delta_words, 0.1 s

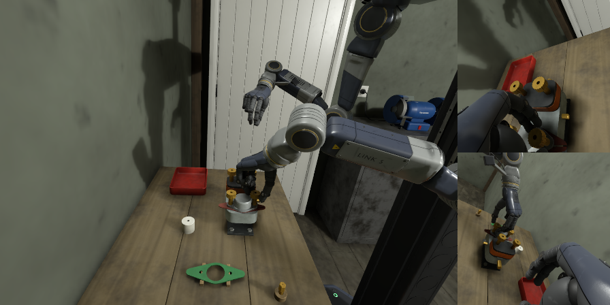R 110 207 781, -15 95 -27, -45 -31 -84, 29, tips 15 25 124, 24 69 125, 6 68 125, -10 41 66, -21 39 60. L 90 315 484, 0 100 0, 60 0 -80, 28, tips 15 -25 124, 24 -69 125, 6 -69 125, -10 -40 66, -22 -39 60. Base. Camera 430, 2 39 92, 100 -6 0

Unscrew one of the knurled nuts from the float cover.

R right 0 open 1t500500500i500500500m500500500r500499500l500500500 L left 1 cw 27 open 1t500500500i500500500m500500500r500500499l501500499 B500500500
